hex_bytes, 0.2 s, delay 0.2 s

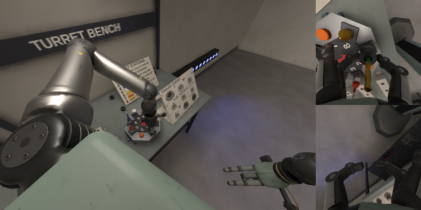R 393 547 49, -6 100 0, -100 -6 3, 18, tips 0 -19 129, 23 102 129, 0 17 131, -23 102 129. L -44 626 326, 0 100 1, 24 1 -97, 36, tips 0 27 144, 23 -86 142, 0 -27 146, -23 -86 142. Base. Head 32 50. Camera 749, 0 77 64, 100 0 0

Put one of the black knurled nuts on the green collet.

800800800800800800DAF8008008008008008008008008008008008008008008007FF7FD614B058008228038008008008007E57F9800800800800800800800800
